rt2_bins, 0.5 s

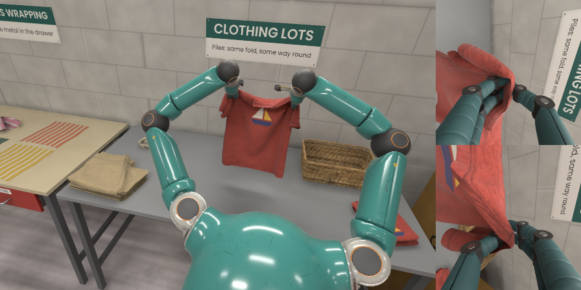R 607 4 473, 83 7 -55, 54 6 84, 0, tips 0 -6 146, 12 4 147, -12 5 147. L 585 242 479, 83 8 -55, 55 6 83, 0, tips 0 5 146, 12 -6 147, -12 -5 148. Base. Camera -399 9 828, 82 24 -52, 31 -95 4

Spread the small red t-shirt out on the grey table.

0 184 133 120 129 107 128 254 128 128 128 128 128 128 128 128 128 184 138 121 130 107 128 255 128 128 128 128 128 128 128 128 128 128 128 128
